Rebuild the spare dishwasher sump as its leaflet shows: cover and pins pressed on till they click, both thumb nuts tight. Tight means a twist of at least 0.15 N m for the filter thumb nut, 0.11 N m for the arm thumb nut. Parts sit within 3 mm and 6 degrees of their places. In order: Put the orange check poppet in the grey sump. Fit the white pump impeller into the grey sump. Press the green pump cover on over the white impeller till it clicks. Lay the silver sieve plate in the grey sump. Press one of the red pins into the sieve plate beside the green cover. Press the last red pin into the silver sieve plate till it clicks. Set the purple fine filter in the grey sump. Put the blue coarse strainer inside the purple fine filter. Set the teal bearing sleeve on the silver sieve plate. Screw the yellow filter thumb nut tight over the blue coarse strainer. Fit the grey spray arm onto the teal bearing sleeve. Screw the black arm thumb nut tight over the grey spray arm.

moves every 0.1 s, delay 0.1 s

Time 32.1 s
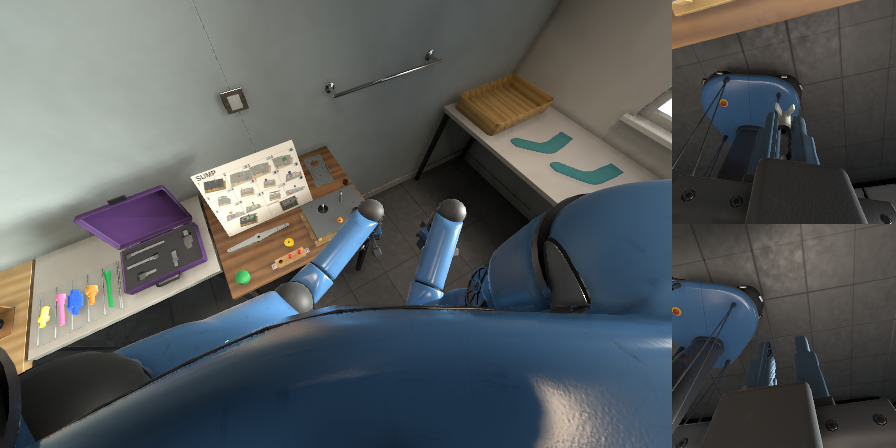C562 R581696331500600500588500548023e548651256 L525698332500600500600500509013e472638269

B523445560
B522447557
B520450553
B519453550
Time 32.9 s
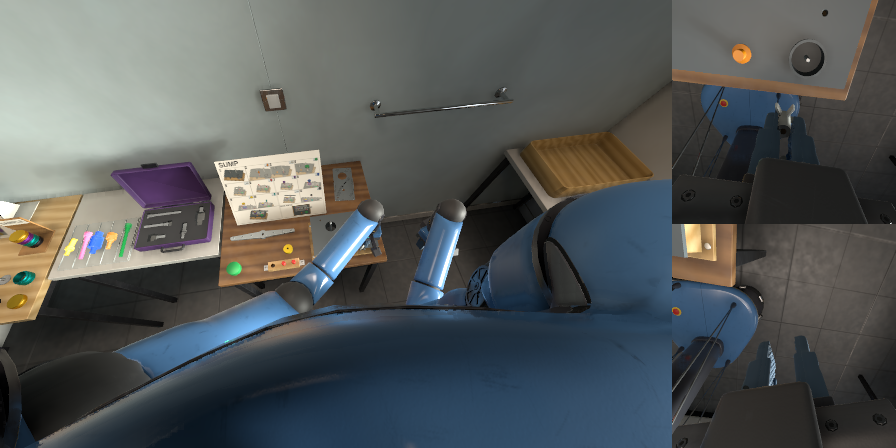C562 R581696331500600500588500548023e549651256 L525698332500600500600500509013e473638269

B511471531
B509476527
B507480522
B506484517
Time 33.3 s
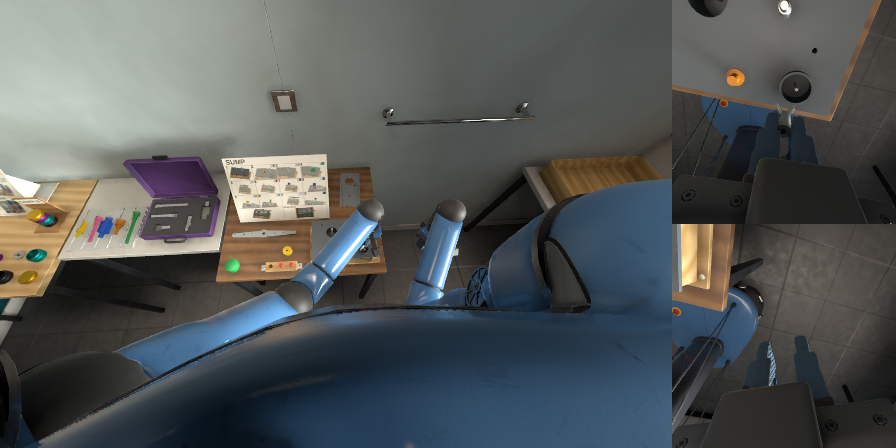C562 R580696331500600500588500548023e549651257 L525698332500600500600500509013e473638270

B504488512
B503493507
hold
hold
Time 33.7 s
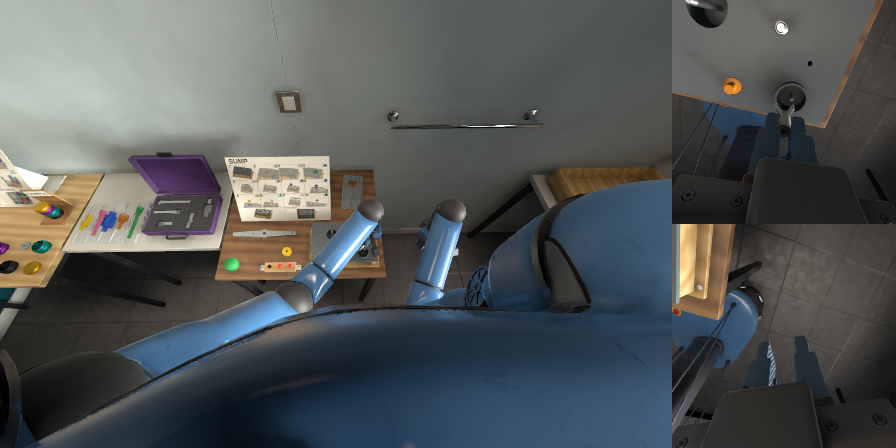C562 R581696331500600500588500548023e550651258 L525698332500600500600500509013e474638270

hold
L501506499500503500500
L504514499500506500500
L506521500500508500500
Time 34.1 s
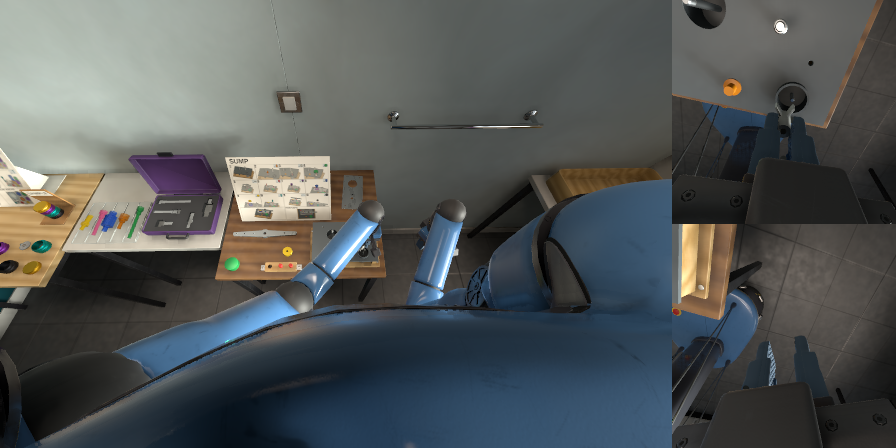C562 R581696331500600500588500548023e551651259 L526700332500600500600500506013e475638271

L507524500500509500500
L504520500500508500500
L501512500500505500500
L499505500
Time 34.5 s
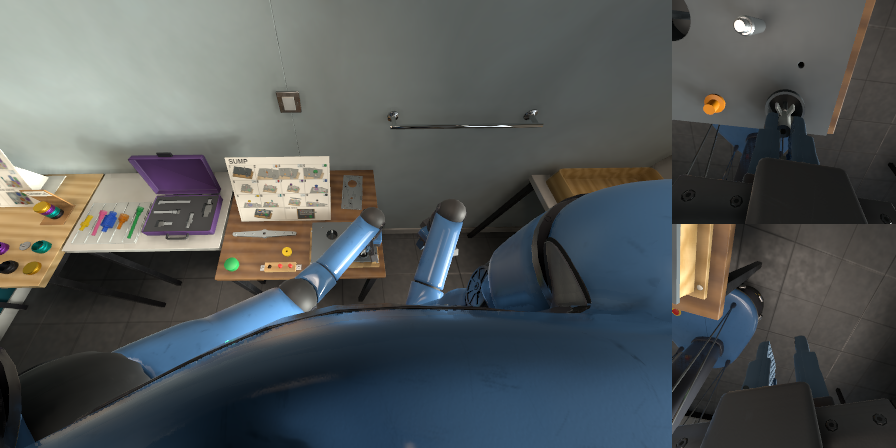C562 R581696331500600500588500548023e550651258 L527709332499600499600501494013e477636272

hold
hold
hold
L501500500
L501502500
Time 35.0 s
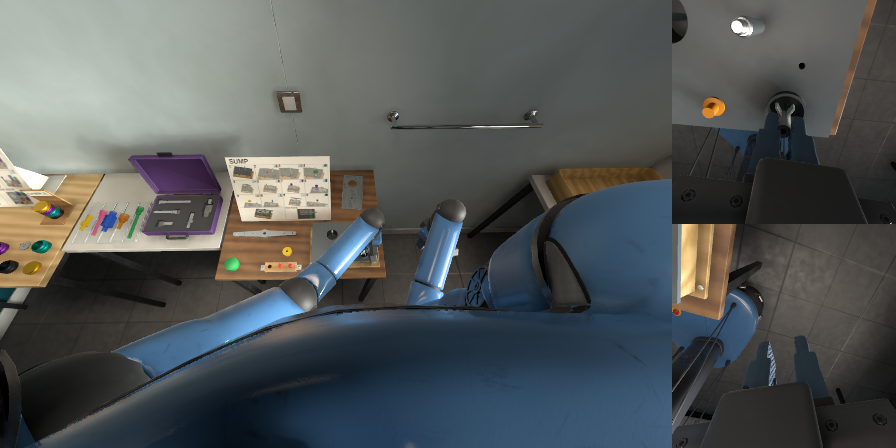C562 R581696331500600500588500548023e550651259 L527710332500600500600500493013e477636272

L502504500
L501504500
L500504500
L500505500
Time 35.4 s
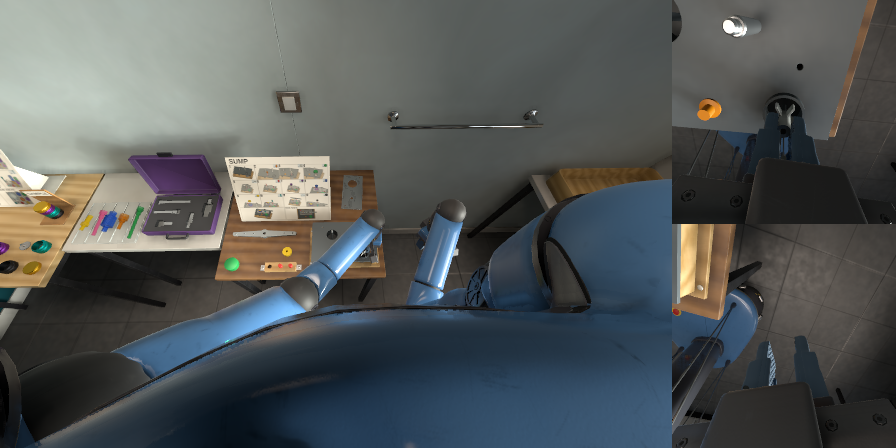C562 R581696331500600500588500548023e550651259 L528711332500600500600500493013e478635273

L500505500
L500504500
L500504500
L500505499
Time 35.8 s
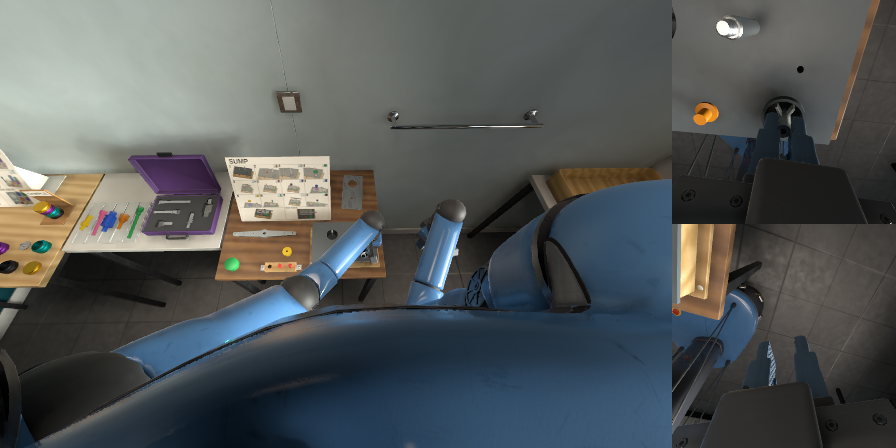C562 R581696331500600500588500548023e550651259 L528713332500600500600500493013e478635273

L500505499
L500504500
L500504500
L500505500
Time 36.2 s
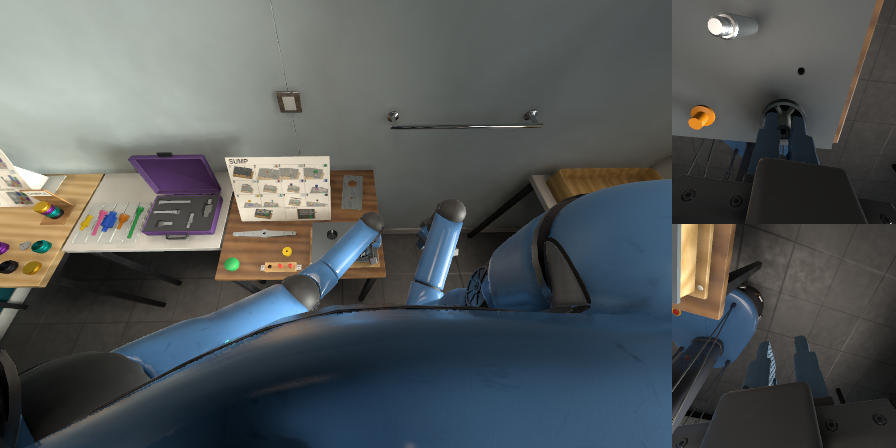C562 R581696331500600500588500548023e550651259 L528716332500600500600500493013e479634274

L500504500
L500502500501500499500
hold
L500501500500500500500
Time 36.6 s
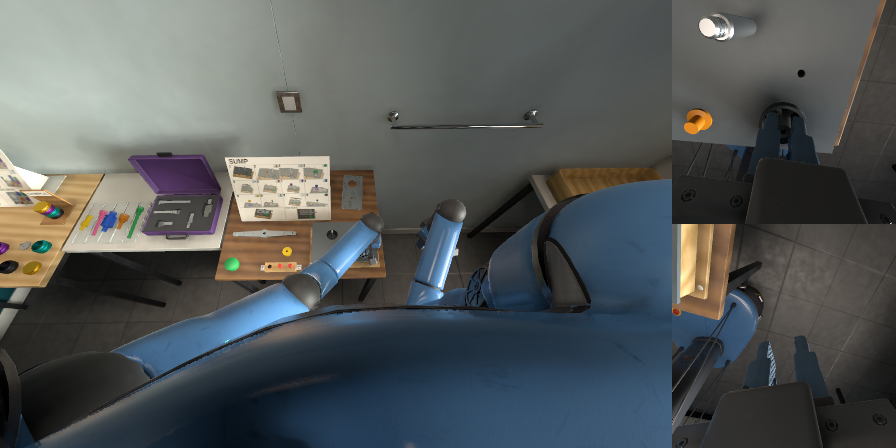C562 R581696331500600500588500548023e550651259 L528717332500600500600500493013e479634274

hold
hold
L499501500500500500540
L499501500500500500540
L500501500500500500540
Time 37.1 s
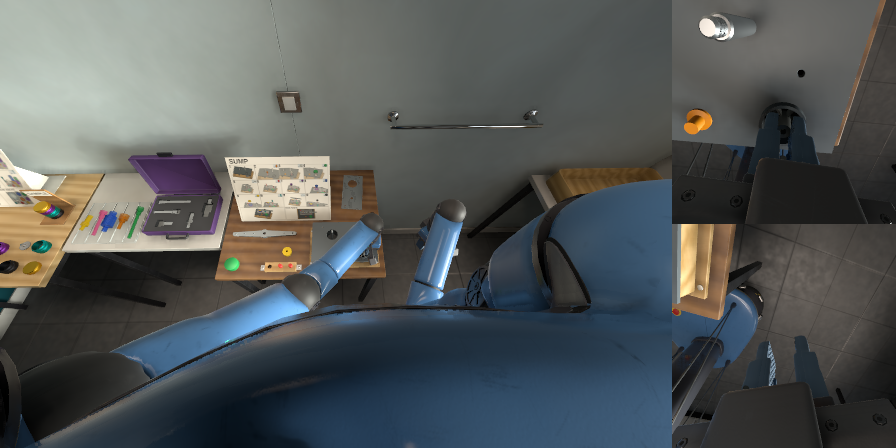C562 R581696331500600500588500548023e550651259 L528717332500600500600500493013e479634274

L500501499500500500540
L500501499500500500540
L500500500500500500540
L500500500500500500532
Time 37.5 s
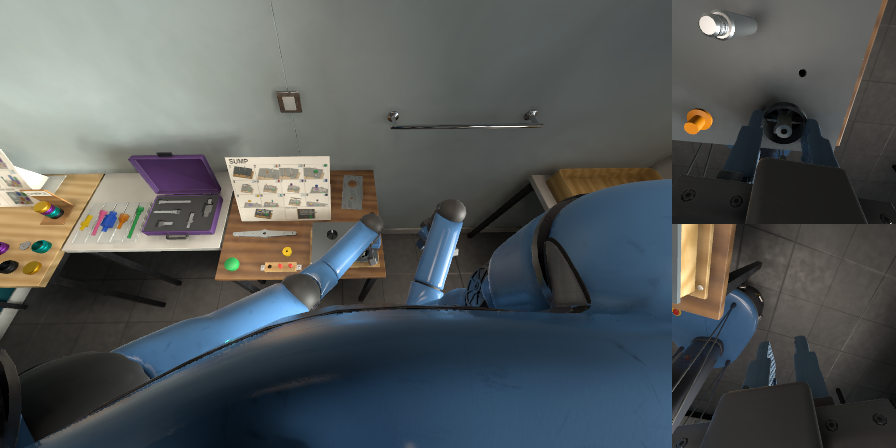C562 R581696331500600500588500548023e550651259 L528717332500600500600500493047e479634274

hold
L500499500
hold
L500498500
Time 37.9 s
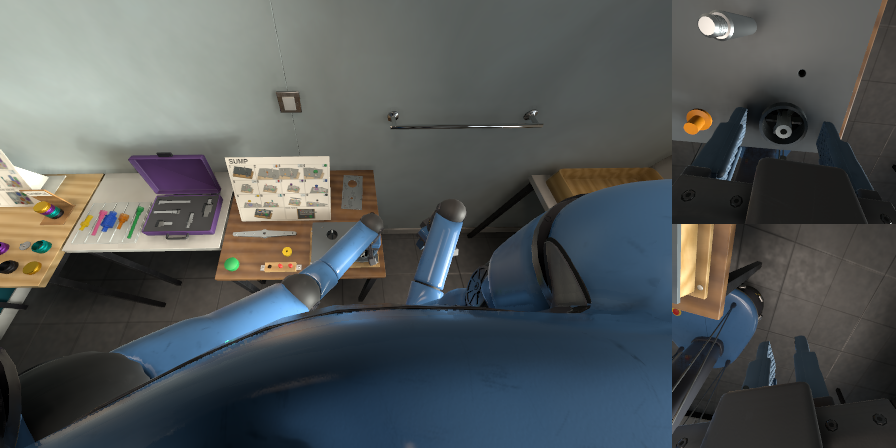C562 R581696331500600500588500548023e550651259 L528717332500600500600500493071e479634274

L499490500
L495481500
L483479499
L469483498
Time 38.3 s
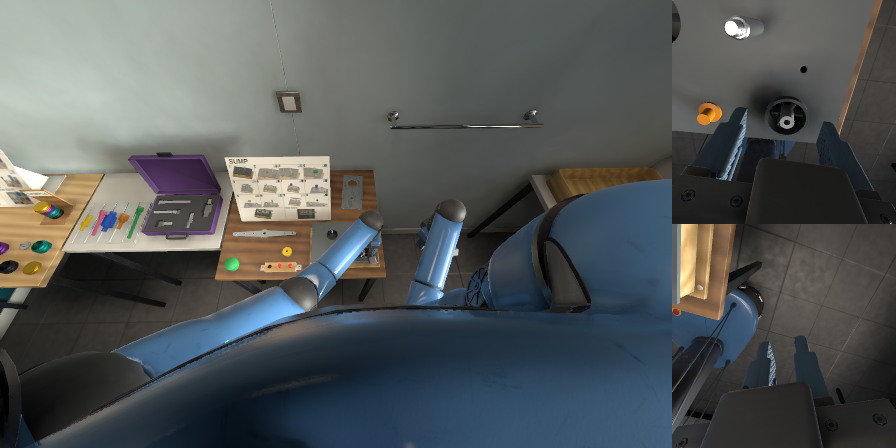C562 R581696331500600500588500548023e550651258 L526712332500600500600500493071e477636273

L454490497500500500500
L444497497
L441502496
L440504497
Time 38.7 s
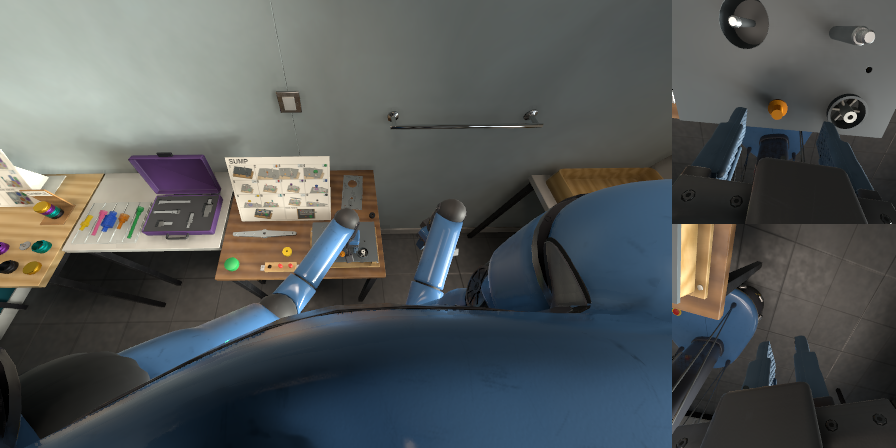C562 R581696331500600500588500548023e550651259 L505708331500600500600500493071e465643265

L440505497
L441505497
L441505496
L441505496
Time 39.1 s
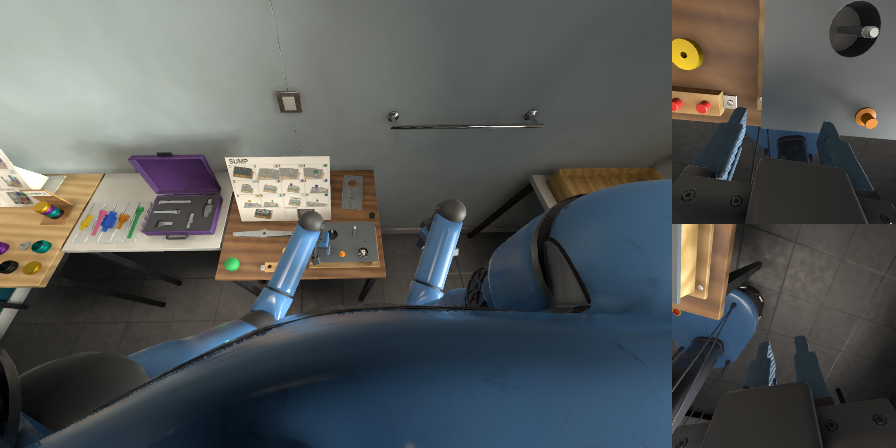C562 R581696331500600500588500548023e550651259 L479710330500600500600500493071e453648256

L441505497
L441505497
L441505497
L441505497
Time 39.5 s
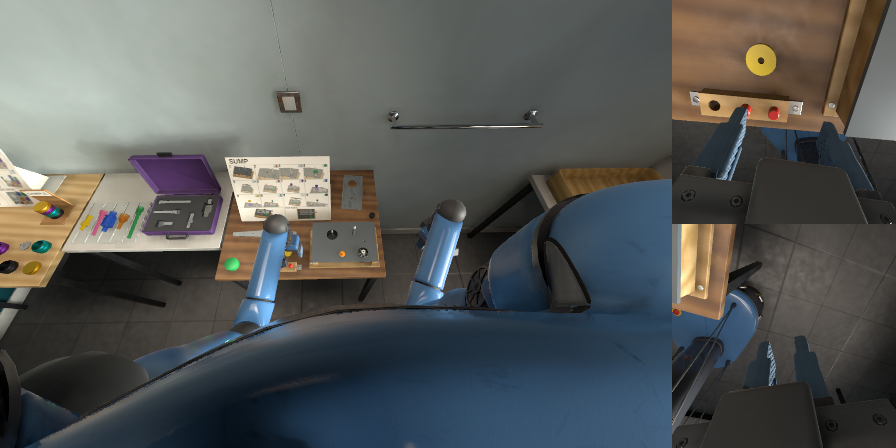C562 R581696331500600500588500548023e550651259 L453712329501600500600499493071e447650249

L441505497
L441505497
L440505498
L440505498
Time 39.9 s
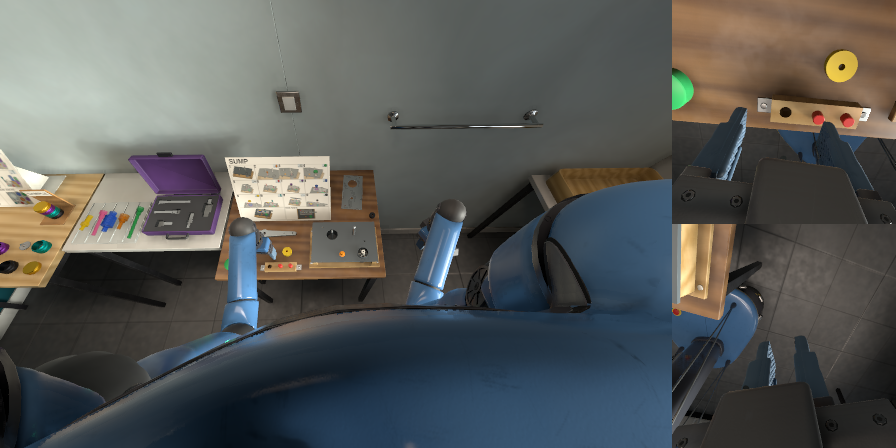C562 R581696331500600500588500548023e550651259 L426714327501600500600499493071e442650249

L441507498
L442509498
L448514498
L457519498
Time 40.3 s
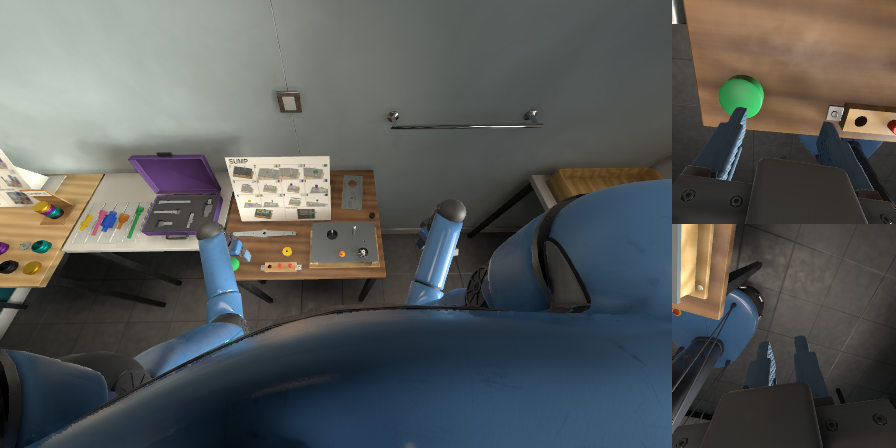C562 R581696331500600500588500548023e550651259 L401718326500600500600500493071e436648254

L473520499
L488516500
L496509500
hold
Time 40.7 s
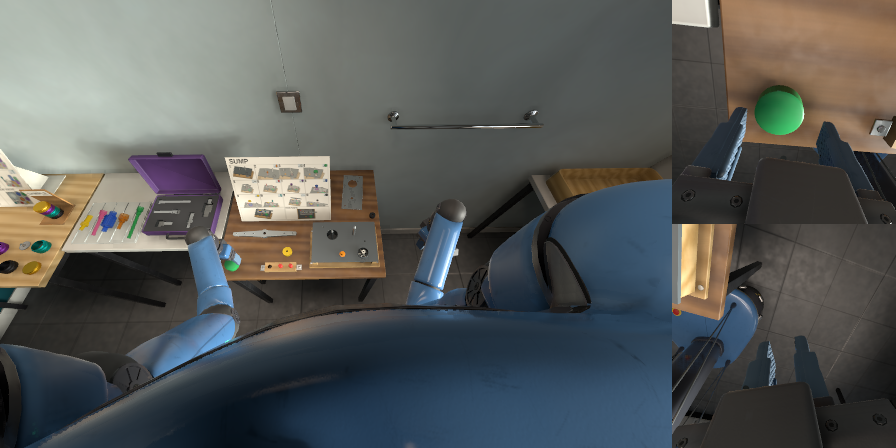C562 R581696331500600500588500548023e551651258 L391726326500600500600500493071e430646259

hold
hold
L498509500
L497518499
